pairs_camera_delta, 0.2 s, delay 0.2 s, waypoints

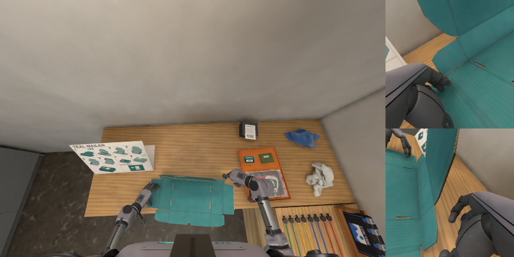R 237 332 819, -13 50 86, -78 -59 22, 29, tips 16 17 109, 24 77 110, 5 44 74, -11 40 66, -27 38 60. L -261 451 875, 26 33 91, -28 93 -26, 96, tips 15 19 119, 26 -105 124, 5 -106 126, -16 -106 122, -40 -102 103. Base. Head 0 69. Camera 1793, 0 -36 -93

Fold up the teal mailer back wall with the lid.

R: position x=-40 y=-2 z=+22 rotation rx=-7.1 ry=-6.0 rz=-5.1 grip=-1 thumb thumb_x=-1 thumb_y=+0 thumb_z=-1 index index_x=+0 index_y=+1 index_z=+0 middle middle_x=+0 middle_y=+0 middle_z=+0 ring ring_x=+0 ring_y=+0 ring_z=+0 | L: position x=+2 y=+6 z=+8 rotation rx=-0.8 ry=+0.3 rz=-1.0 thumb thumb_x=+2 thumb_y=-3 thumb_z=+2 index index_x=+0 index_y=+0 index_z=+0 middle middle_x=+0 middle_y=+0 middle_z=+0 ring ring_x=+0 ring_y=+3 ring_z=+0 | head pan=-0.1 tilt=+0.0
